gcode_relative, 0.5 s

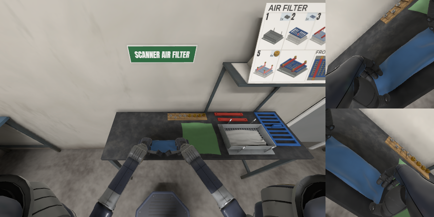R 413 -101 33, -1 3 -100, 100 7 -1, 45, tips 15 16 124, 21 76 126, 4 77 125, -13 77 122, -28 79 110. L 414 90 33, 0 -3 -100, -100 7 0, 45, tips 15 -17 124, 21 -76 125, 4 -77 126, -13 -77 122, -28 -79 109. Base. Head 0 49. Camera 110 0 789, 66 0 -75, 0 -100 0

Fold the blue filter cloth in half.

T1 G91 G1 X3.2 Y-0.5 Z13.1 A0.0 B0.0 C0.0 S45.0
T2 G91 G1 X3.0 Y-0.1 Z13.0
